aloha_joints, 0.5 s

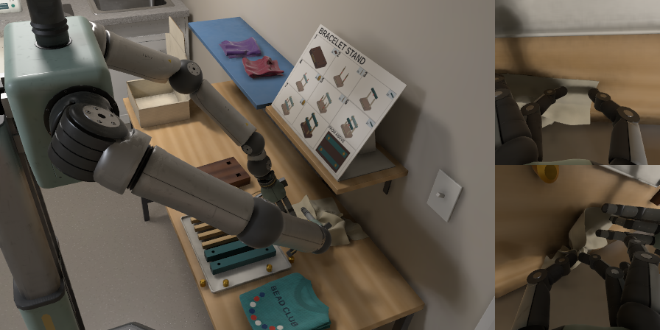R joints 59 25 -111 51 -2 18 23, 674 -102 66, 40 62 -67, -36 78 51, 0, tips 0 -9 144, 23 77 145, 0 8 145, -23 77 145. L joints 66 6 -122 48 -29 -14 42, 658 73 19, 41 -7 -91, 12 99 -2, 32, tips 0 26 145, 23 -103 129, 0 -24 147, -23 -102 130. Torso joints 936. Base. Camera 58 -930 1113, 33 72 -61, 92 -39 3
[1.145, 0.102, -2.138, 0.846, -0.515, -0.237, 0.739, 0.26, 0.000, 0.026, 0.145, 0.023, -0.103, 0.129, 0.000, -0.024, 0.147, -0.023, -0.102, 0.130, 1.032, 0.444, -1.933, 0.894, -0.040, 0.311, 0.393, 0.00, 0.000, -0.009, 0.144, 0.023, 0.077, 0.145, 0.000, 0.008, 0.145, -0.023, 0.077, 0.145, 0.936, 0.000, 0.000, 0.000]

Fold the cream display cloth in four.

[1.133, 0.098, -2.139, 0.824, -0.499, -0.217, 0.730, 0.05, 0.000, 0.020, 0.145, 0.023, -0.102, 0.129, 0.000, -0.017, 0.147, -0.023, -0.103, 0.129, 1.032, 0.441, -1.933, 0.891, -0.041, 0.313, 0.394, 0.00, 0.000, -0.005, 0.142, 0.023, 0.078, 0.145, 0.000, 0.000, 0.141, -0.023, 0.078, 0.145, 0.935, 0.000, 0.000, 0.000]
